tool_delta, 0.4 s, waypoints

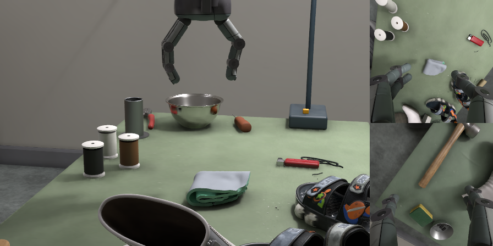R -257 223 279, 0 100 0, 83 0 56, 126, tips 0 -75 146, 12 74 147, -12 74 147. L 29 166 951, 0 100 0, 99 0 13, 79, tips 0 49 145, 12 -48 147, -12 -47 147. Camera 367, 0 26 97, 100 0 0

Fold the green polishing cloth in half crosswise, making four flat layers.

R500500500500500500500 L505498496500500500501t500500500i500500500m500500500
